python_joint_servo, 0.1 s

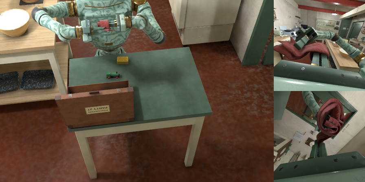R joints 135 32 -112 78 10 58 121, 564 -5 501, -1 100 0, -73 0 68, 4. L joints 82 19 -28 98 127 -71 -7, 499 -9 487, 0 -100 0, -99 0 -11, 4. Torso joints 253. Base. Camera 1883 31 1542, -64 6 -77, 12 99 -2
right.servo_j([2.348, 0.551, -1.962, 1.354, 0.170, 1.009, 2.117])
right.gripper.move(0.004)
left.servo_j([1.434, 0.338, -0.492, 1.714, 2.221, -1.244, -0.120])
left.gripper.move(0.004)
torso.move(0.253)
base.move(0.000, 0.000, 0.000)

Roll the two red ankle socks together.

right.servo_j([2.347, 0.557, -1.992, 1.380, 0.211, 1.003, 2.218])
right.gripper.move(0.000)
left.servo_j([1.450, 0.361, -0.523, 1.706, 2.253, -1.213, 0.022])
left.gripper.move(0.000)
